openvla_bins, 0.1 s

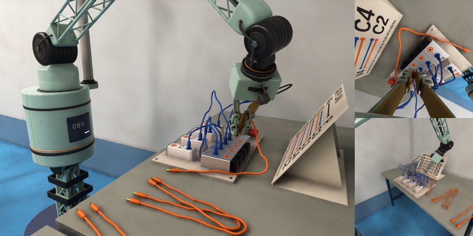R 209 34 858, -3 68 73, -100 0 -4, 11. Base. Camera 1208, 0 -96 -29

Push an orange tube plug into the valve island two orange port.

128 130 129 128 128 128 0 128 128 128
